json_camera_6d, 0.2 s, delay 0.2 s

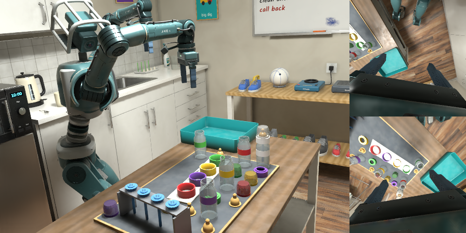R 55 -136 1277, 8 95 29, -26 -26 93, 110. L -131 -333 1607, 8 95 29, -27 -26 93, 110. Base. Camera 1421, -8 -95 -29
{"right": {"position": [0.055, -0.136, 1.277], "rotation": [-0.961, 0.149, -0.232, -0.265, -0.259, 0.929], "gripper": 0.110}, "left": {"position": [-0.131, -0.333, 1.607], "rotation": [-0.961, 0.150, -0.234, -0.267, -0.257, 0.929], "gripper": 0.110}, "base": [0.000, 0.000, 0.000]}

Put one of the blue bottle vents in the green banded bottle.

{"right": {"position": [0.043, -0.126, 1.265], "rotation": [-0.963, 0.147, -0.224, -0.256, -0.261, 0.931], "gripper": 0.070}, "left": {"position": [-0.123, -0.313, 1.600], "rotation": [-0.958, 0.120, -0.259, -0.277, -0.172, 0.945], "gripper": 0.080}, "base": [0.000, 0.000, 0.000]}
